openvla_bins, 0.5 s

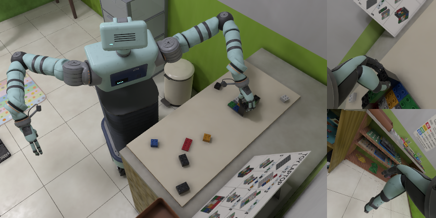R -577 161 1216, 0 60 80, 41 73 -55, 81, tips 13 -10 103, 18 89 104, 3 90 105. L 386 -13 1267, 4 61 79, -64 -59 49, 29, tips 12 -20 104, 20 -62 105, 5 -62 104. Base. Camera 1892, 0 -60 -80

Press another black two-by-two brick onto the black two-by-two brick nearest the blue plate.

128 128 128 128 128 128 255 128 128 128 128 128 128 128 128 128 126 120 114 128 124 122 154 128 138 129 128 121 129 128 121 129 128 128 128
